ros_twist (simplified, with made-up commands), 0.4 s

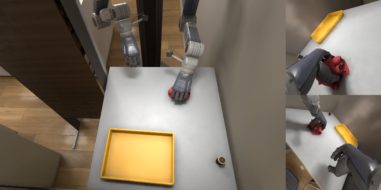R 338 -76 116, 0 0 -100, 95 30 0, 24, tips 15 27 124, 21 66 125, 4 66 126, -13 67 121, -28 68 109. L 479 133 18, 0 0 -100, -91 42 0, 45, tips 15 -16 125, 21 -75 126, 4 -76 125, -13 -75 122, -28 -77 109. Base. Camera 935 10 794, -50 -6 -86, -1 100 -6

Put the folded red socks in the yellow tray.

right_twist: {linear: {x: 0.000, y: 0.000, z: 0.000}, angular: {x: 0.00, y: 0.00, z: 0.00}}
right_gripper: {position: 0.024}
right_thumb: {thumb_x: 0.000, thumb_y: 0.000, thumb_z: 0.000}
right_index: {index_x: 0.000, index_y: 0.000, index_z: 0.000}
right_middle: {middle_x: 0.000, middle_y: 0.000, middle_z: 0.000}
right_ring: {ring_x: 0.000, ring_y: 0.000, ring_z: 0.000}
right_little: {little_x: 0.000, little_y: 0.000, little_z: 0.000}
left_twist: {linear: {x: 0.011, y: -0.007, z: 0.046}, angular: {x: 0.00, y: 0.00, z: 0.00}}
left_gripper: {position: 0.009}
left_thumb: {thumb_x: 0.000, thumb_y: -0.041, thumb_z: -0.008}
left_index: {index_x: 0.000, index_y: 0.027, index_z: -0.006}
left_middle: {middle_x: 0.001, middle_y: 0.020, middle_z: -0.003}
left_ring: {ring_x: 0.000, ring_y: 0.016, ring_z: 0.000}
left_little: {little_x: 0.000, little_y: 0.017, little_z: 0.000}
cmd_vel: {linear: {x: 0.000, y: 0.000}, angular: {z: 0.000}}
